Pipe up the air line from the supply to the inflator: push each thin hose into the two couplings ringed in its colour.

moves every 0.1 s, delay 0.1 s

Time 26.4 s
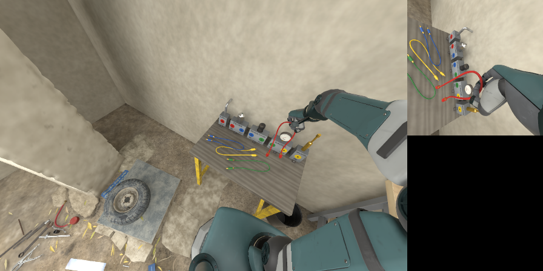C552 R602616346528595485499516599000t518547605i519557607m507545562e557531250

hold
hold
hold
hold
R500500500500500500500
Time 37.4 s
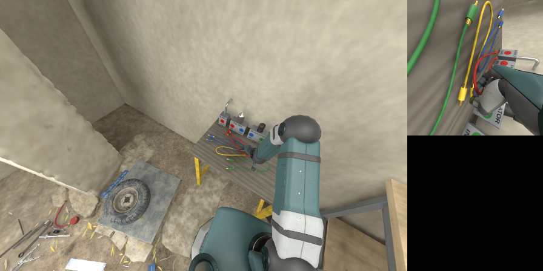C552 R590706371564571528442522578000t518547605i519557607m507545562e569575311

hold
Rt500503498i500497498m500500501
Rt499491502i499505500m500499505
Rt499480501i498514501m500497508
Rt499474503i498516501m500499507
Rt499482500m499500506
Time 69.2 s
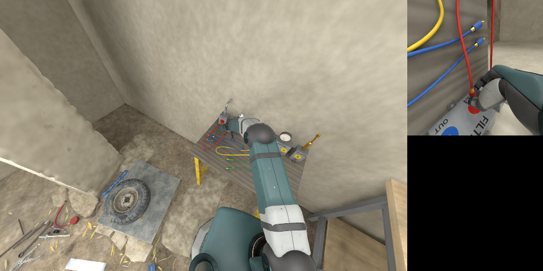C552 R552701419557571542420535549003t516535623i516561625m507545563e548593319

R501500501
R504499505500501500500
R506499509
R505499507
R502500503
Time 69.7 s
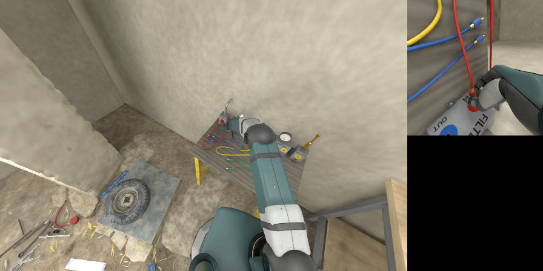C552 R553700422557571541421535550003t516535623i516561625m507545563e549595320

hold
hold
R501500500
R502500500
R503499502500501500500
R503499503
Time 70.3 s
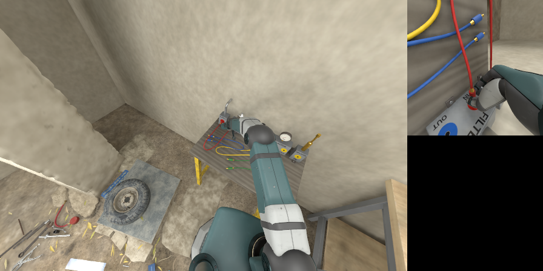C552 R554700422558571541421535550003t516535623i516561625m507545563e550596320

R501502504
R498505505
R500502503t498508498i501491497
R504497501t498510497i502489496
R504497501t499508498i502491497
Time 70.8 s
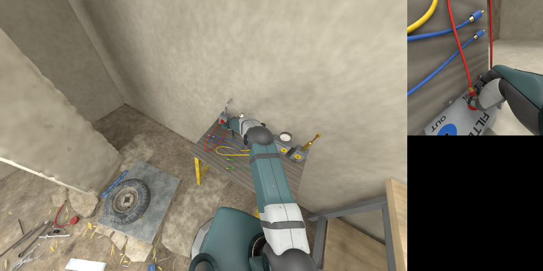C552 R555701423558571541421535550002t515535623i516561625m507545563e550597320

R501500503t500510497i502489497
Rt501512496i501488496
R501501502t501514495i502486495
Rt501516495i502484495
Rt501516494i503483494
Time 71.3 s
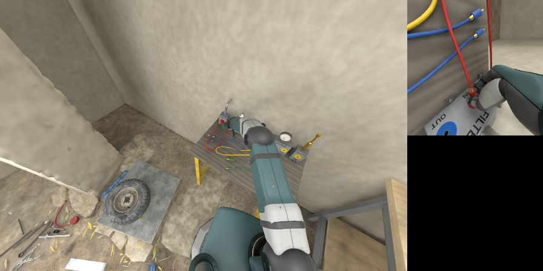C552 R555701424558571541421535550002t515536623i516560624m507545563e550598321

Ri502483494
R501502501
R501504500
hold
R501502500
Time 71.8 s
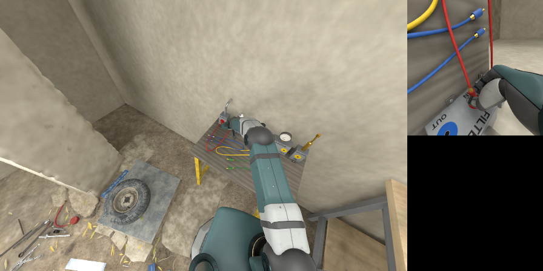C552 R555702424558571541421535551002t515536623i516560625m507545563e550598321

hold
hold
R499499502t502522491i504477490
R499497503t503524490i505475489
R501498504
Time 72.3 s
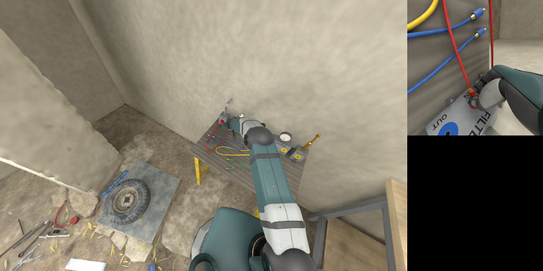C552 R555701424558571541421535551001t516536623i520559625m507545563e550598321

R502499504500501500500
R505499506
R506499505
hold
R505499504
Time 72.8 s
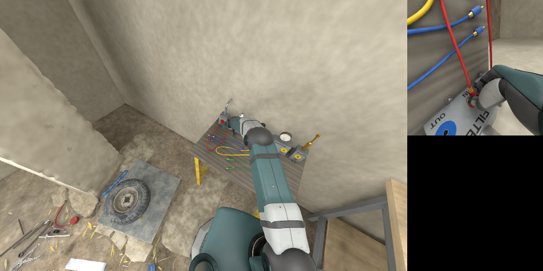C552 R556701425558571540421535551001t516536623i516559625m507545563e551599321

hold
hold
R503500502t501519493i504481492
R502501501t500507498i501493498
R502502500t500499500i499501500
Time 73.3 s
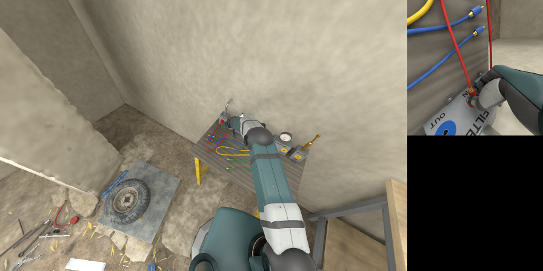C552 R556701425558571541421535551002t516536623i517560625m507545563e551599321

R501502499t500497500i499503500
R497501495501501501500t500496500i499502500
R493499490502502503500
R490497487503502503500
R490497488503502503500
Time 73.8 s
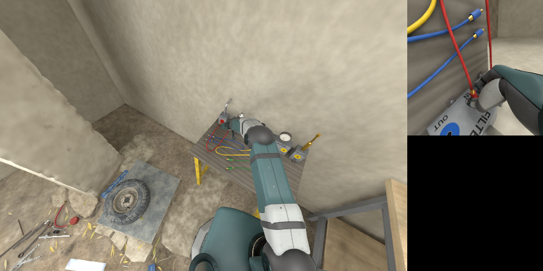C552 R554701422557571541422531554007t516532623i515564625m507545563e549595320

R494499493i500500499
R498500497t500498500m500500502
Rt500497500i500501500m500499505
Rt500497501m500497506
Rt499502501i500499501m500499510
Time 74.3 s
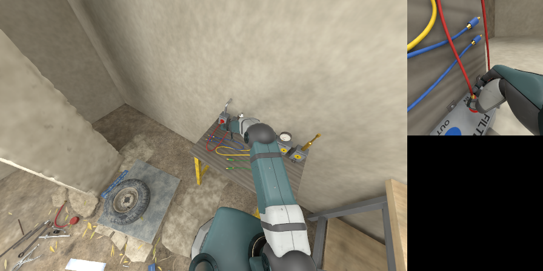C552 R552701420556572542422529555010t516529623i515565625m507543567e549593319

Ri500497501
Rt499504500
R501500501t500504500i500495500
Rt500504500i500494500
Rt500504500i501494500
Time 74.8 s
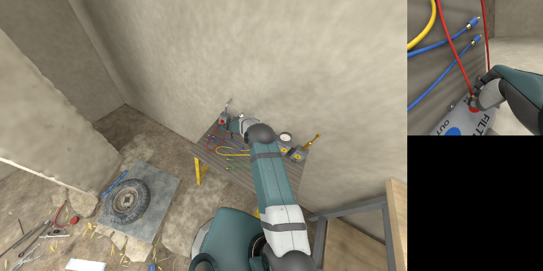C552 R552700420556572542422529555002t515534624i515560626m507543574e549593319

Rt500504500i500497500
Rt500504500i500500499
Rt501500500i500497499
R500499501t501508497i502487496m500500498
R500499503t501514495i503482494m500500497
R502498505t501511496i503486495m500500497
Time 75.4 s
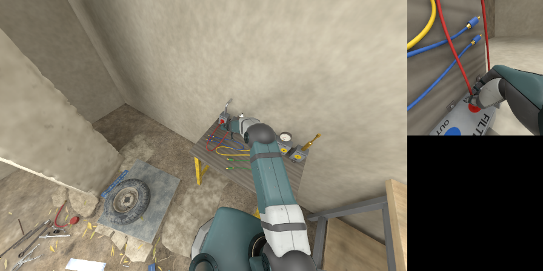C552 R552700420556572542422529555000t516537624i516556626m507544573e549593320

R506498507500501500500t501513496i503486495m500500497
R510498510t501515494i503483493m500500497
R511498512501502500500t500518493i502481492m500500497
R509497511t499520492i502478490m500500497
Rt499522491i502476489m500500497
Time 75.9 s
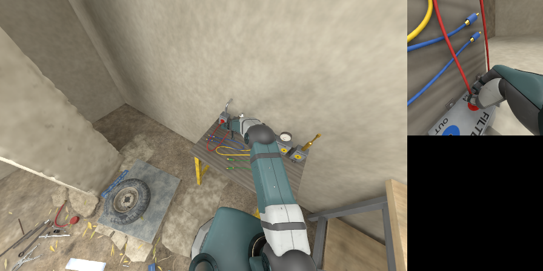C552 R554700422556572540422530556000t520538624i519556626m507544569e550595321

R508498508t499524489i503474487m500500497
Rm500500497
Rm500500497
Rt500523490m500501498
hold
R505499503501500500500
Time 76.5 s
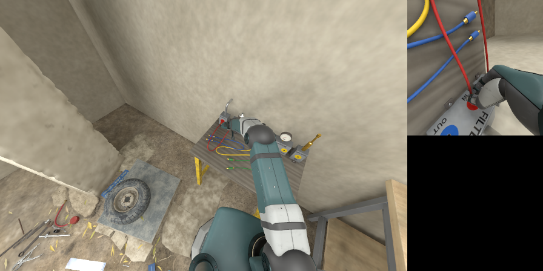C552 R554700423556572540423530556000t518538624i517556626m507544564e550595320

R501500499
R499500497501499500500
R497500496
R497500496
hold
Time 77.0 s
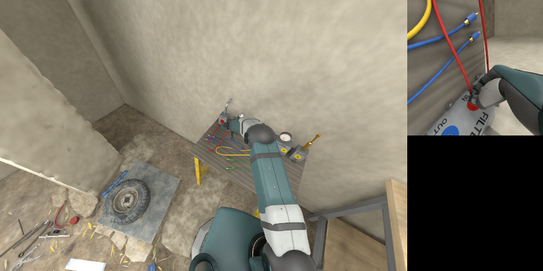C552 R553700421556572542422529555000t516538624i516556625m507545563e549594319

R498500497
hold
R497500497500499500500i505475488m500500499
R497499497t502515494i503483493m500500502
R496497496t501499499i500500498m500498504
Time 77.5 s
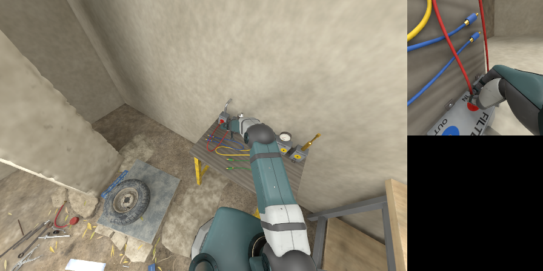C552 R552700421556571542422529555000t514538623i516555625m507545563e549594319

R492491492500499500500t501488501i499512500m499499509
R487484487500498500500t501486501i499515500m499500508
R484478481500497500500t500487501i499514501m500500505
R483478476499497500500t500494500i500506500m500500502
R484480472499497500500t500499500i500501500m500500502
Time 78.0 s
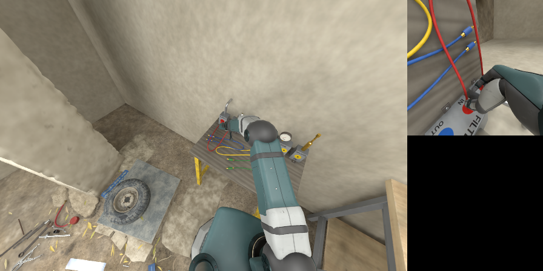C552 R546693415555571544420529553017t515524624i515570625m506543573e546582315

R488484473500498500500
R493491483500499500500
hold
hold
R501501500
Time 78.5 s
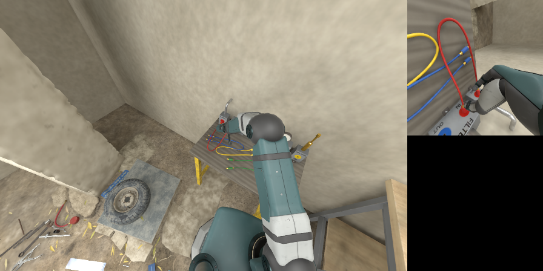C552 R542688406553572545418529550018t515524624i515570625m506543574e544574312

hold
Rt500496501i499505501
Rt500485502i499516502
Rt500473501i500528500
R499499500t500470498i500529497
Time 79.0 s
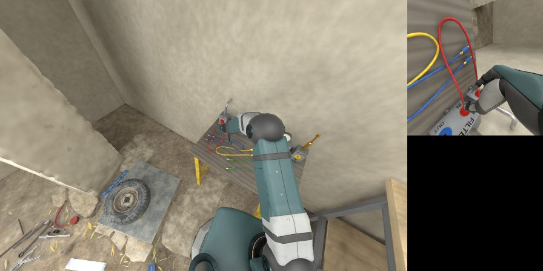C552 R542688406553572545419529550032t515515626i515581627m506544574e544574312

Rt500478496i501519496
hold
hold
Ri500501500
hold
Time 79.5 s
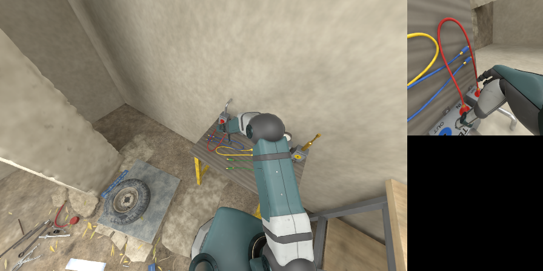C552 R542688406553572545419529550071t515489623i515605623m506544574e544574312

hold
R500501499500501501500t500501501i500498501
R499504496499506505500t501515501i500483500
R498506493497513511500t501517498
R497506489496520517500t500514497i500487496
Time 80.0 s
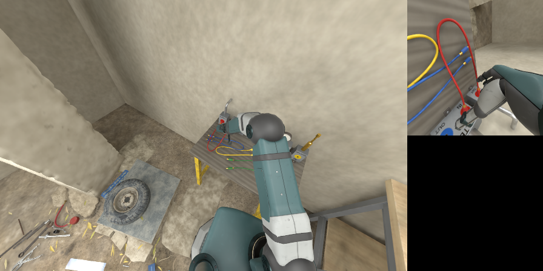C552 R542689405552575541420525555058t515496624i515595625m506544574e544574312

R497505487496525520500t500510492i501487483
R497504486496527522500t500511485i500489484
R498503485495527522500t501511486i501491488
R498503485495527521500t501511491i501491497
R498505485496528521500t501510497i502488500
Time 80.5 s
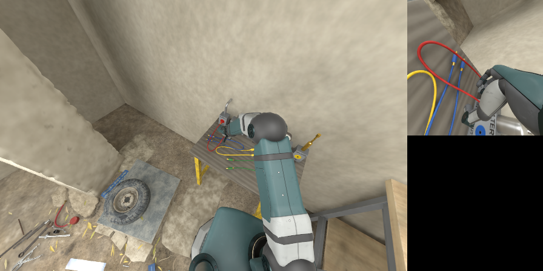C552 R540692397533593514448505585028t516516608i516576608m506544574e546572310

R498511484496528521500t501512499i501489500
R498518483496527520500i501495500
R498526486497521516500i500497500
R498530490498514510500t499497500i500497499
R499521494499507505500t500498498i501493497m500500498
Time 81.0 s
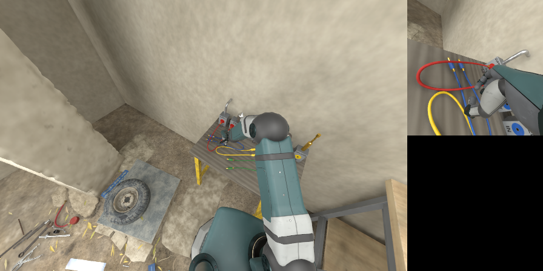C552 R537701389503600500489500599009t517529607i518564608m506544574e546576313

Rt500501500i500500499m501500500
Ri500502501m500500501
Rt500502500i500500501m500500501
R500502500t500501500i499501501
R499509500
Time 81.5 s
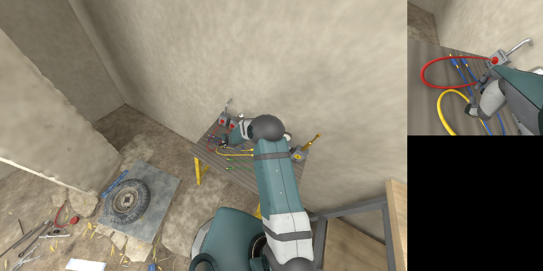C552 R537705388500600500493500600008t517530606i518562607m506543574e546577313

R497516499500499500500i500502500
R497519499i500501500
R497518500
R498516499
R498512500
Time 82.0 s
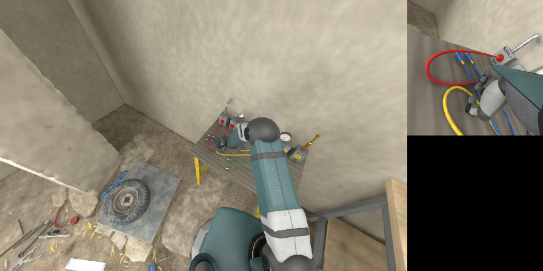C552 R536713387500600500492500600008t517530606i518564608m506543574e545584316

R499508499
R499506499
hold
R499505499498499499500
Ri500500501
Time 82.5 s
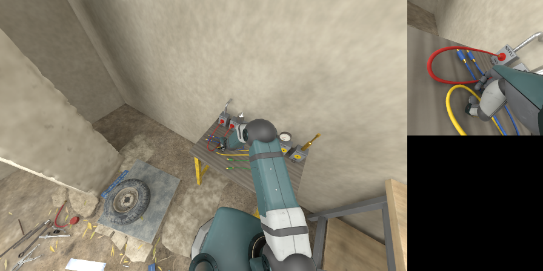C552 R535714388500600502492498600008t517530606i518563607m506543574e545585317

hold
Rt500505500i500496501
hold
Ri500496500
R499505498i501495500
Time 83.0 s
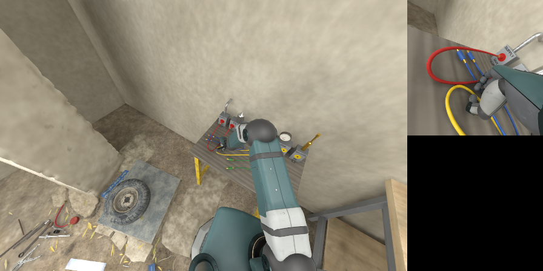C552 R535714388500600502492498600003t517534606i518562608m506543574e545585317

Ri501495500
Rt500501500i500497500
Rt501499499i501497498
Rt501501498i501495497m500500498
Rt500503500i500499499m499500500
Rm500500501
Rm500500501
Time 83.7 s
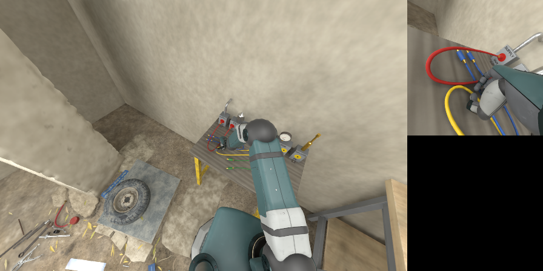C552 R535714388500600501492499600000t518538606i518562608m506543574e545585317

Ri500499500
Rt500501500i500499500
Rt500497500
Rt500499499i500497499m500500499
Rt501502498i501494498m500500497
Rt501505497i501493497
Rm500500497
R499504497m500500497
R499499497m500500497
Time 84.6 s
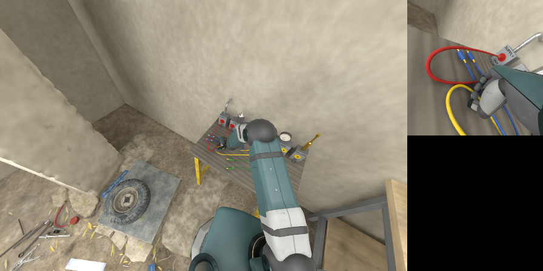C552 R535714388500600501492499600000t518541604i518560607m506543571e545585317

R499495497i501495498m500500497
R499491498t499496503i500500502m500500503
R500489500t499500504i500498503m500500506
R500489500t499501503
R500491500t500503501i500496500
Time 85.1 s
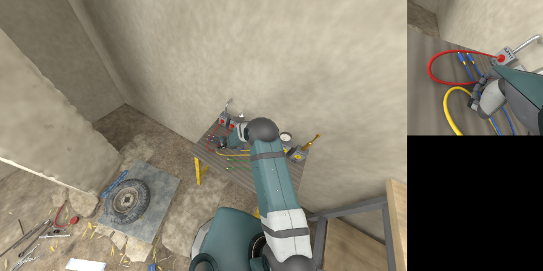C552 R535710387500600500491500600000t518540606i519556608m506543573e545581315

R500495500t500504500i500495499
Rt500500499i500499499
Rt500502498i500498498m500500499
Ri501497498m500500497
Ri500498499m500500498
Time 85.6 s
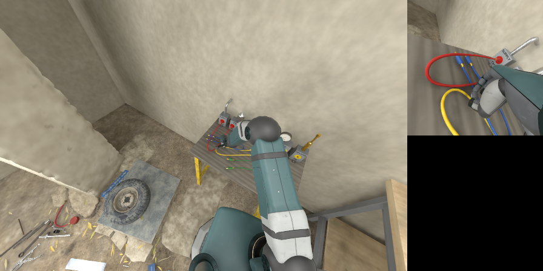C552 R535709387500600500491500600000t517542606i519553607m507543573e545580315

R500499500t500496500i499503500
R500495500t500490501i499510500m500500502
R500488500t500487501i498512500
R500483499500501501500
R500479496500503502500
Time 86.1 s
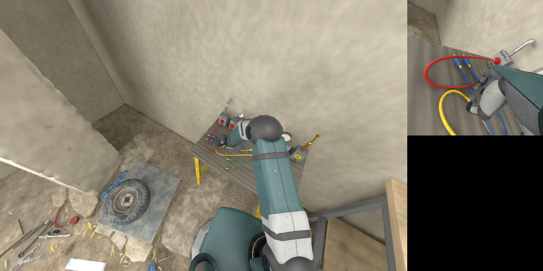C552 R535704387500600500492500600009t517530607i518565608m507543574e545576313

R500482490501507505500t500498500
R501491482502515511500
R501500475502521516500
R501504471502523518500
R500508473502520517500
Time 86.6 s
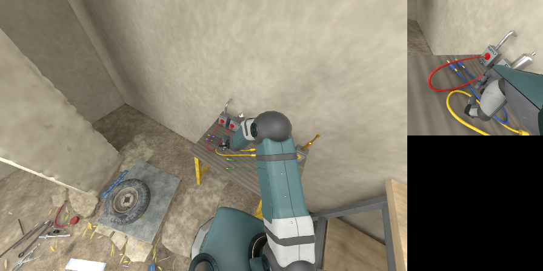C552 R535700377479598506520498598011t517528607i517566608m507543574e546570309

R500516479501515512500
R500520486501509508500
R500513493
hold
hold
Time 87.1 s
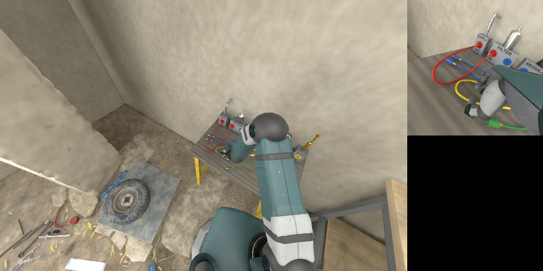C552 R534706371468594512534500594011t517528607i517566608m507543574e546573311

hold
R494507502499499500500
R488514503500498500500
R487517503500497500500
R489516502
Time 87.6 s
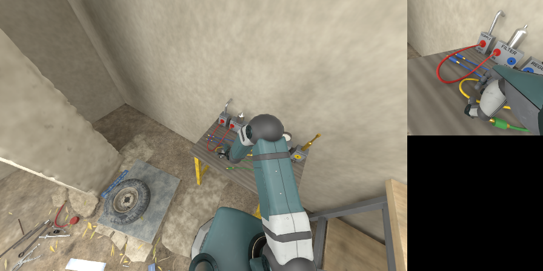C552 R531711372468594511532500595011t517528607i517566608m507543574e544578313

R493514501500498500500
R495512501
R497507501
hold
Rt500499501
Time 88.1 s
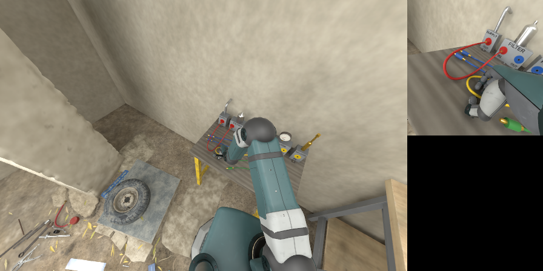C552 R528715373468594510530500595010t517529605i517566607m507543574e542582315

hold
Rt501504501i501496501
hold
Ri500496501
Ri500495500
Ri500495500
Rt499502500
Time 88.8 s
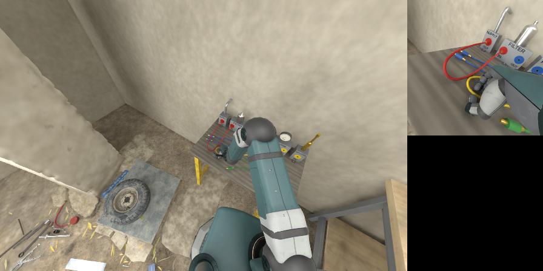C552 R528715373468594510530500595004t518532606i518560607m507543574e543582315

Rt499497501i500496501
Ri500496501
Ri500496501
Ri500496501
Ri500498500
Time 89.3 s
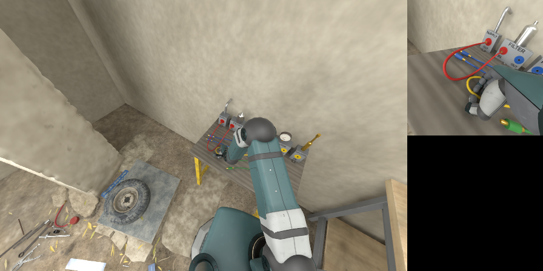C552 R528715373468594511530500595002t518532606i519555608m507543574e543582315

Rt500502500i501498499
Rt500505499i501496498m500500497
Rt500507498i501495497
Rt500506498i501495497m500500497
Rt500506499i501495498m500500497
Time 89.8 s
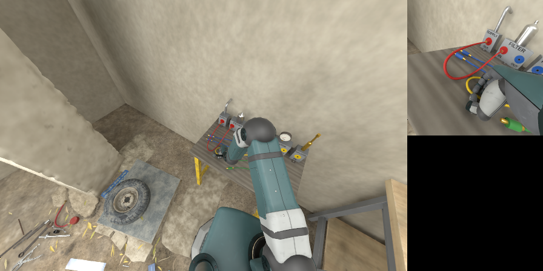C552 R528715373468594510530500595000t518535605i520552606m507543571e543582315

Rm500500497
Ri500494498m500500497
Rt500506498m500500497
Ri501493497m500500497
Rm500500497
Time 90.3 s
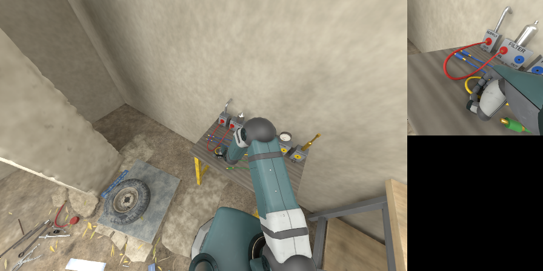C552 R528715373468594510530500595000t518536605i519551607m507544567e543582315

R499501500m500500497
R499497500t499507497m500501498
R499493500
R500490499t499507498i497495497m500501499
R500489499t499504499i497497498
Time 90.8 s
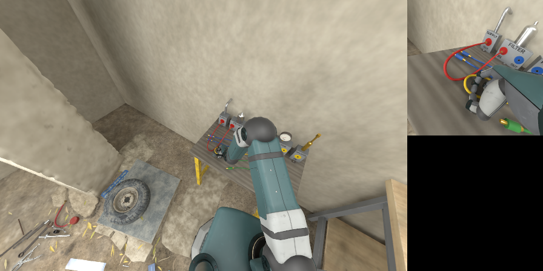C552 R528713373468594510530500595000t520535606i523550608m507544563e543579314

R500490500t499504499m500500501
R500492500
R500494500m500500502
R500496500
hold
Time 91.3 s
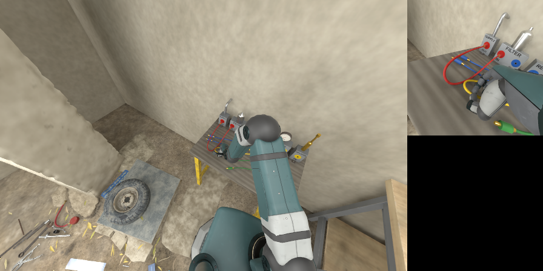C552 R528709372468594510530500595000t518536607i520551608m507545564e543576312

hold
R508490498499500499500
R517479496499500497500
R525468494498500496500i500496497
R530462493498501495500
